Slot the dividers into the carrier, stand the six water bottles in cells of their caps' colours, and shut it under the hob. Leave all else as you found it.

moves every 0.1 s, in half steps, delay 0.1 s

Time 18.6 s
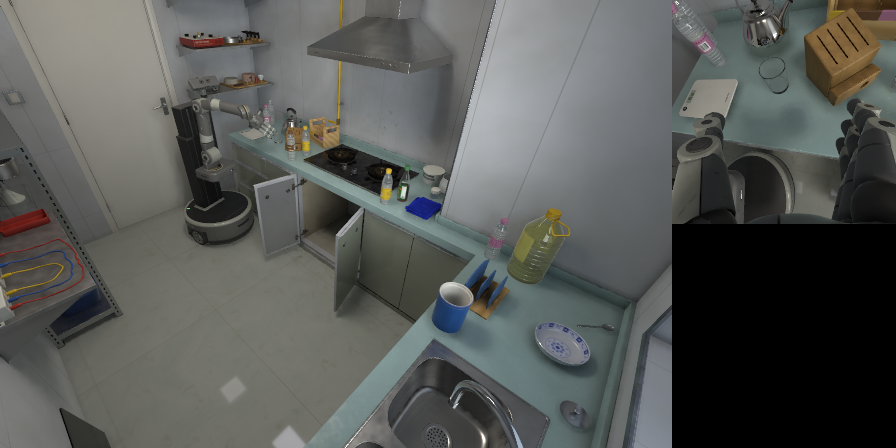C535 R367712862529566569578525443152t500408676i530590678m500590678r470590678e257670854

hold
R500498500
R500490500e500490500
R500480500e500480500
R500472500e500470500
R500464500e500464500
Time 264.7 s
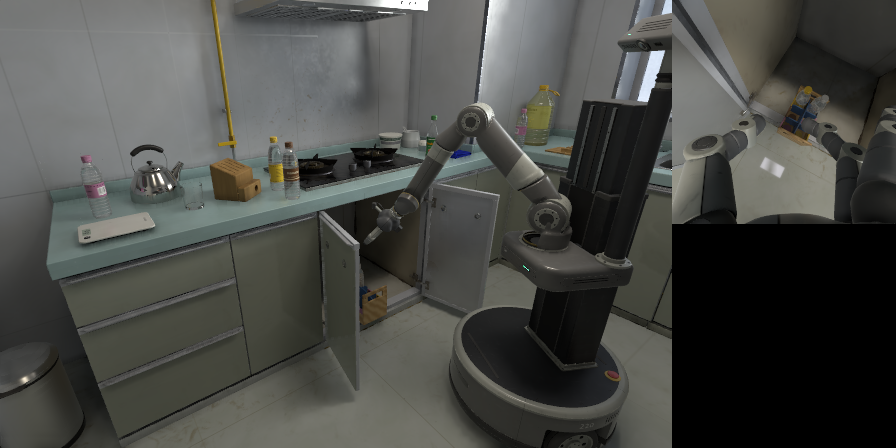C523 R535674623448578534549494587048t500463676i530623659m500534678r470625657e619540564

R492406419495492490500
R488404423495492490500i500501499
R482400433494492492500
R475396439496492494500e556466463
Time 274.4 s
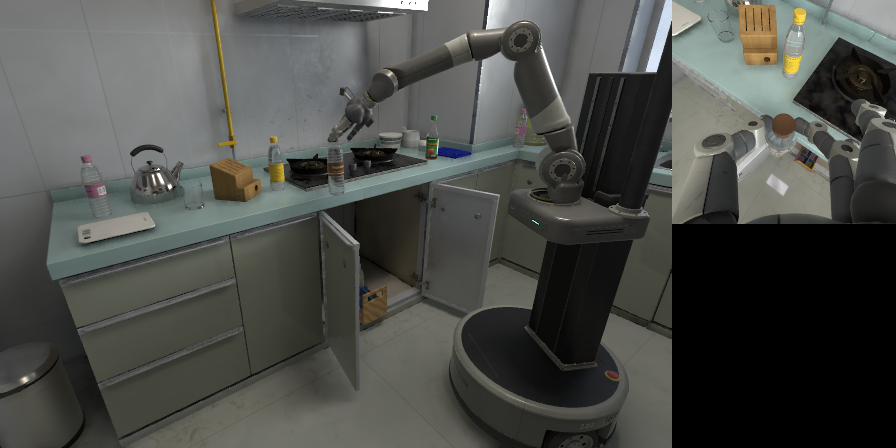C523 R503562601436569532541496591023t500475675i530595676m500521678r470599675e636486544

R564520493496502494500
R548514497
R534510498498502496500
R524506497
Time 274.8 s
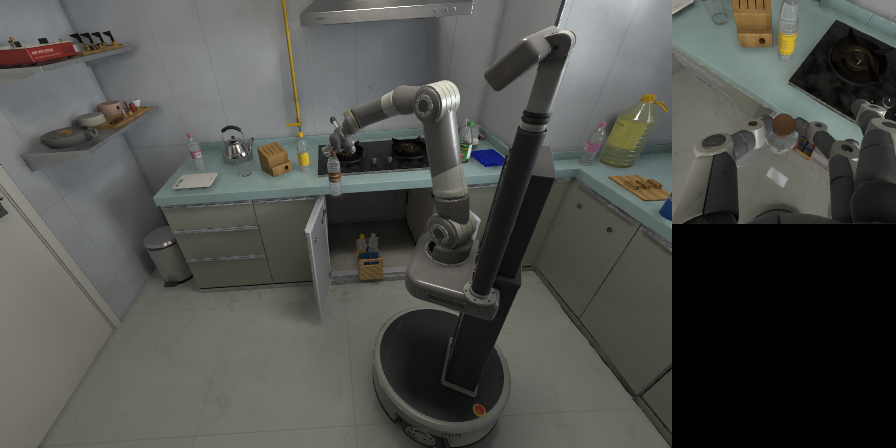C536 R489644590464572560584496554023t500475675i530595676m500521678r470599675e567562472

R510504490
R506500494
hold
hold
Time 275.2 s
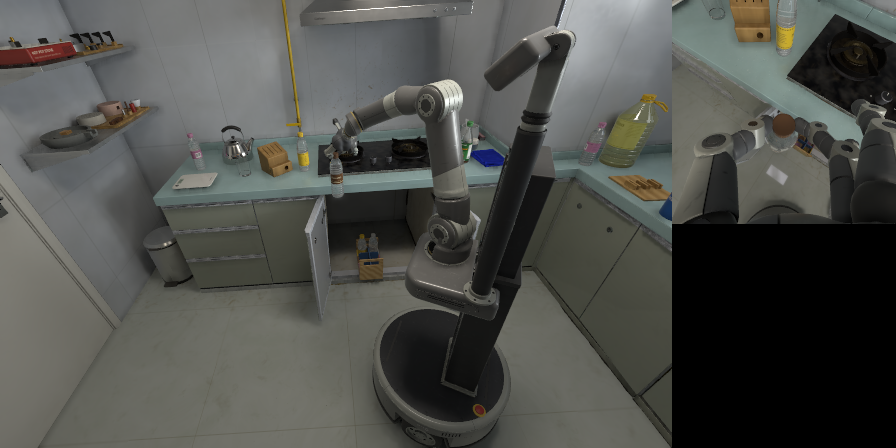C536 R491645589465572560584496554023t500475675i530595676m500521678r470599675e568561471

hold
R500498500
R500504500e505506504
R502514499e506518503
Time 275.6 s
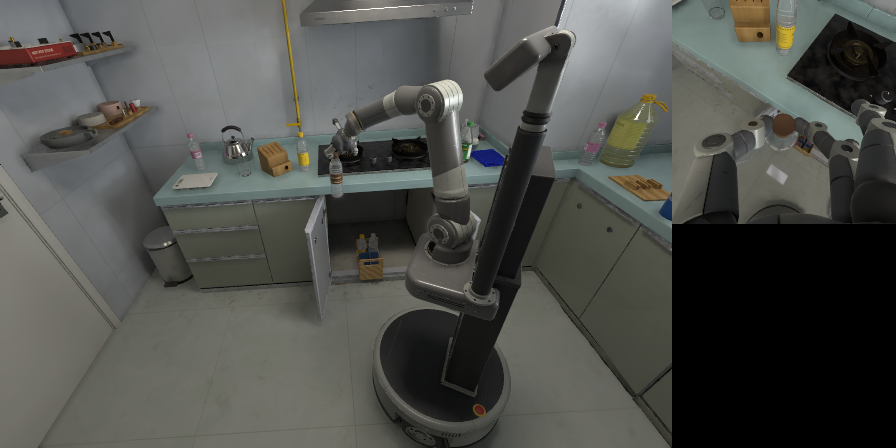C536 R491646589465572560584496554023t500475675i530595676m500521678r470599675e568562472

R502526499e502530499
R499536498e500538500
R499546498e498540501
R502546499e498540501
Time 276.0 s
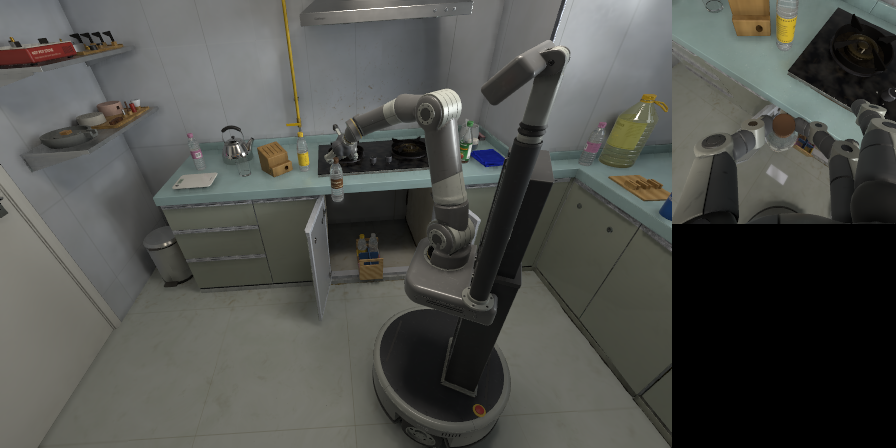C536 R491653589465572560584496554023t500475675i530595676m500521678r470599675e569567472

R501540497e502540499
R501534497e502540499
R502534499e502540499
R500536500e502540499
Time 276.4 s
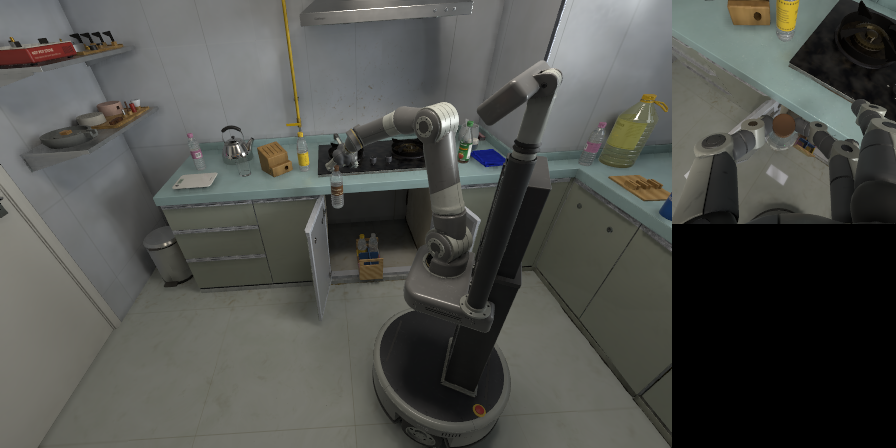C536 R491664589465572560584496554023t500475675i530595676m500521678r470599675e568579472

R499538498e499540498
R501536497e501540497
R502538499e502540499
R502538499e500540500
